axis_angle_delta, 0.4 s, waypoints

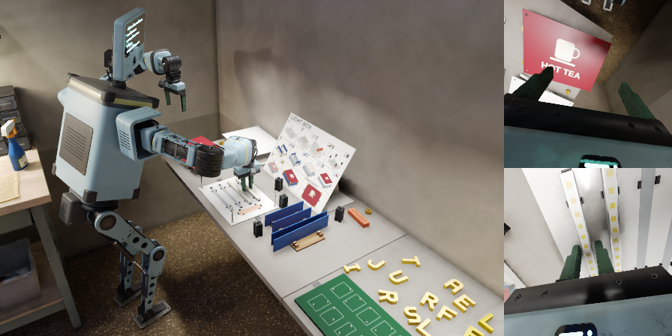R 372 -495 880, 1 -1 -100, -97 26 -1, 24. L 367 -17 1140, 0 -1 -100, -1 100 -1, 110. Base. Camera -661 -1490 1842, 63 59 -51, 69 -73 1

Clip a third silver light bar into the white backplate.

right position: -0.1 -0.3 8.0; rotation: -0.11 0.99 -0.04 0.6
left position: 0.0 0.0 0.0
base: 0.0 -0.2 -0.1
